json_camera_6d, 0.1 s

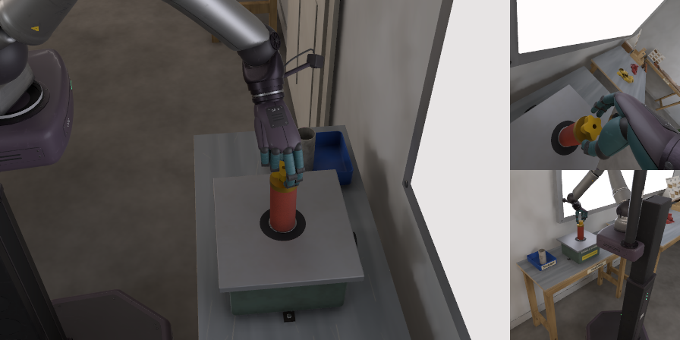R 58 -3 1144, 1 72 70, 31 66 -69, 53, tips 15 13 124, 24 81 126, 7 81 126, -10 40 66, -22 39 60. Camera 1098, -1 -72 -69
{"arm": {"position": [0.058, -0.003, 1.144], "rotation": [0.952, -0.222, 0.211, 0.306, 0.660, -0.686], "gripper": 0.053, "thumb": [0.015, 0.013, 0.124], "index": [0.024, 0.081, 0.126], "middle": [0.007, 0.081, 0.126], "ring": [-0.010, 0.040, 0.066], "little": [-0.022, 0.039, 0.060]}}

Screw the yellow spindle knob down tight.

{"arm": {"position": [0.057, -0.004, 1.144], "rotation": [0.604, -0.564, 0.564, 0.797, 0.411, -0.443], "gripper": 0.054, "thumb": [0.015, 0.012, 0.124], "index": [0.024, 0.082, 0.126], "middle": [0.007, 0.081, 0.126], "ring": [-0.010, 0.040, 0.066], "little": [-0.021, 0.039, 0.060]}}
